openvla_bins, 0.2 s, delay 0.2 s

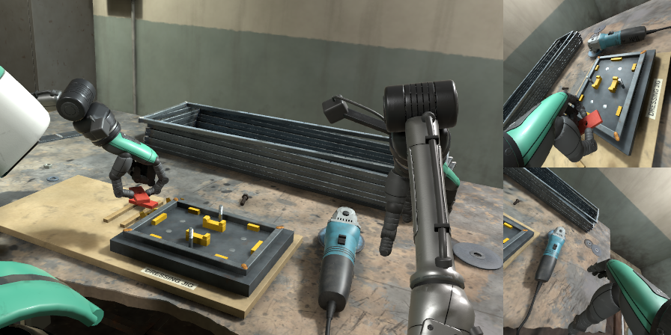R 205 87 655, -8 93 36, 55 -26 79, 96, tips 15 -12 123, 21 106 124, 4 106 125, -13 107 122, -28 104 102. L -218 60 923, -7 94 33, -88 10 -46, 11, tips 17 -28 107, 18 -64 108, 6 -45 63, -10 -42 56, -22 -42 51. Base. Camera 500, 7 -93 -35

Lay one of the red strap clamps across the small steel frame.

128 128 128 128 128 128 255 128 128 128 128 128 128 128 128 128 128 128 128 128 128 128 151 128 133 125 164 140 0 128 128 128 128 128 128 128 128 128 128 128 128 128 128 128 128 128 128
